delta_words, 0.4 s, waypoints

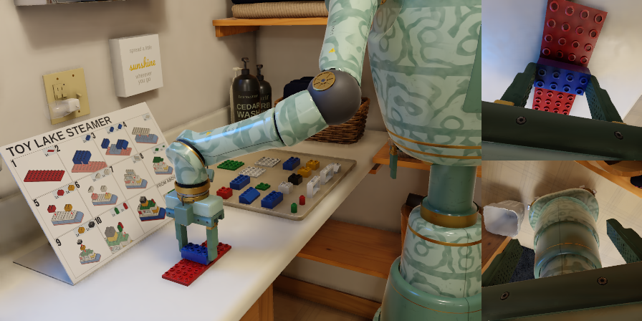R 475 508 1261, 0 100 0, 99 0 12, 110. L -111 492 846, 0 100 0, 86 0 -51, 62. Base. Camera 522, -2 34 94, 100 5 0

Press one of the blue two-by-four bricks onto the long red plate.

R right 0 L down 7 tipaway 0 close 10 B500500499
